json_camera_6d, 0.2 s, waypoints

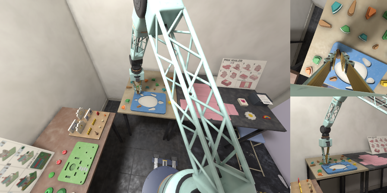R -72 -58 1037, -1 65 76, 99 -12 11, 19. Base. Camera 1582, 0 -65 -76
{"arm": {"position": [-0.072, -0.058, 1.037], "rotation": [-0.167, -0.750, 0.640, 0.986, -0.122, 0.114], "gripper": 0.019}, "base": [0.000, 0.000, 0.000]}

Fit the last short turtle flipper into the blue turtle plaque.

{"arm": {"position": [-0.046, -0.054, 1.039], "rotation": [-0.448, -0.678, 0.583, 0.894, -0.341, 0.291], "gripper": 0.016}, "base": [0.000, 0.000, 0.000]}
